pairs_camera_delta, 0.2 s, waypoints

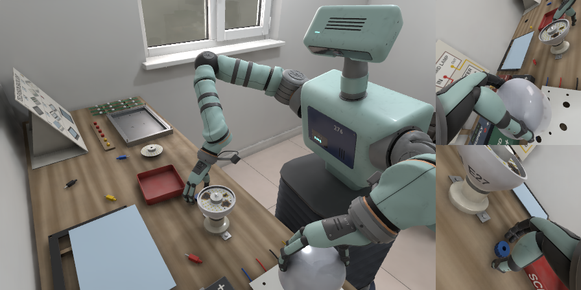R -60 159 815, 0 84 54, -70 39 -60, 46, tips 12 10 105, 18 68 105, 3 68 105. L 158 193 434, 0 84 54, 100 1 -2, 81, tips 13 13 102, 18 -89 104, 4 -89 105. Base. Camera 591, 0 -84 -54

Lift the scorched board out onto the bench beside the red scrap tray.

R: position x=-1 y=-7 z=-5 grip=-1 thumb thumb_x=+0 thumb_y=+0 thumb_z=+0 index index_x=+0 index_y=+0 index_z=+0 middle middle_x=+0 middle_y=+0 middle_z=+0 | L: position x=+0 y=+0 z=+0 rotation rx=-0.1 ry=+0.0 rz=+0.0 grip=-6 thumb thumb_x=-2 thumb_y=-20 thumb_z=+3 index index_x=-2 index_y=+28 index_z=+3 middle middle_x=+2 middle_y=+14 middle_z=+1 | base forward=+0 left=+0 turn_left=+0.0
